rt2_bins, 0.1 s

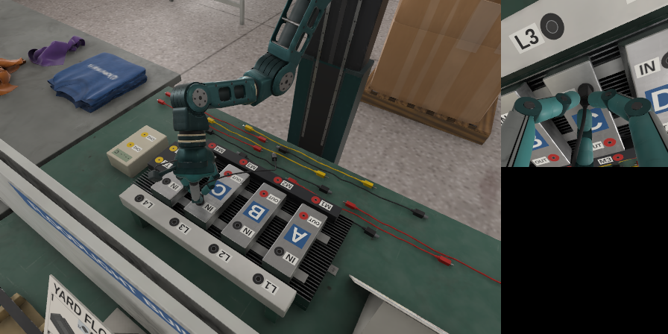R 561 -46 145, 0 0 -100, -79 -61 0, 13, tips 0 -15 152, 12 7 151, -13 7 151. Base. Camera 890 317 769, -56 -37 -74, -57 82 3

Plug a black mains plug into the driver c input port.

0 128 128 128 128 128 128 198 128 128 128 128 128 128 128 128 128 128 128 128
